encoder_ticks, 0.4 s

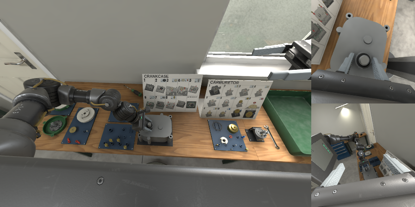R joints 37 71 -1 120 -57 48 -95, 411 -291 549, 10 97 -24, 99 -13 -8, 110. L joints 66 33 -102 117 -41 -22 -109, 385 55 116, 3 -54 -84, -100 -6 0, 51. Torso joints 874. Base. Head 3 56. Camera 121 4 749, 56 3 -83, 5 -100 0
2470,2851,2040,3410,1398,2596,963,110,2804,2418,885,3379,1583,1792,806,51,874,0,0,2048,2081,2686

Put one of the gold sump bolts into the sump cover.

2469,2851,2041,3410,1399,2596,962,110,2818,2417,888,3395,1568,1791,829,56,874,0,0,2048,2080,2685
